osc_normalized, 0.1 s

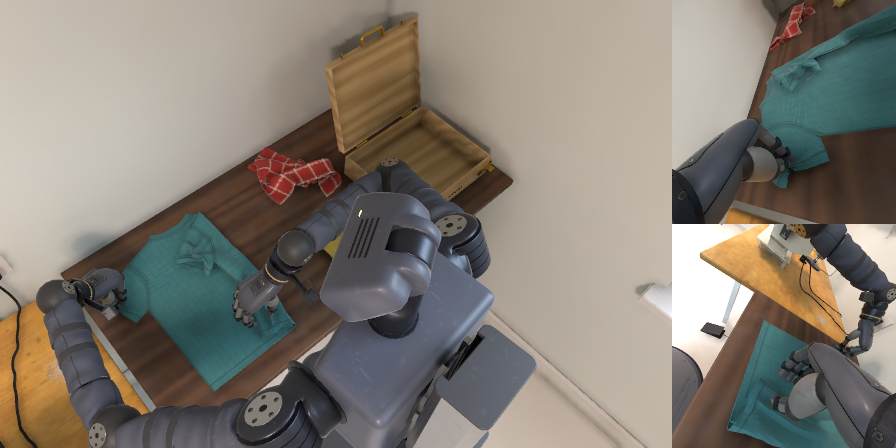R 351 31 66, 0 -3 -100, 32 95 -3, 26, tips 15 26 124, 21 67 125, 4 67 125, -13 68 122, -28 70 109. L 635 222 23, 0 1 -100, -38 92 1, 0, tips 12 -46 124, 22 -51 126, 3 -53 127, -13 -47 122, -28 -49 109. Base. Camera -130 365 1266, 36 -44 -82, -73 -68 4

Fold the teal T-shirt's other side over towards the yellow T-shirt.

[-0.007, 0.008, -0.048, 0.001, 0.007, -0.033, 0.46, 0.000, 0.000, 0.000, 0.000, 0.000, 0.000, 0.000, 0.000, 0.000, 0.000, 0.000, 0.000, 0.000, 0.000, 0.000, 0.000, 0.000, 0.000, 0.000, 0.000, 0.000, 1.00, 0.000, 0.000, 0.000, 0.000, 0.000, 0.000, 0.000, 0.000, 0.000, 0.000, 0.000, 0.000, 0.000, 0.000, 0.000, 0.000, 0.000, 0.000]
